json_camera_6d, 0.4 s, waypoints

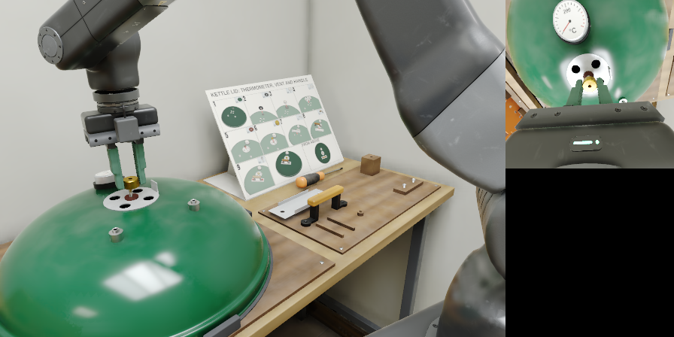R -211 18 633, 3 93 36, 85 -21 49, 26. Camera 410, -2 -93 -36
{"arm": {"position": [-0.211, 0.018, 0.633], "rotation": [-0.530, -0.291, 0.797, 0.848, -0.215, 0.485], "gripper": 0.026}}

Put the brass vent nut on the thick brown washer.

{"arm": {"position": [-0.215, 0.025, 0.638], "rotation": [-0.529, -0.292, 0.797, 0.848, -0.214, 0.485], "gripper": 0.001}}
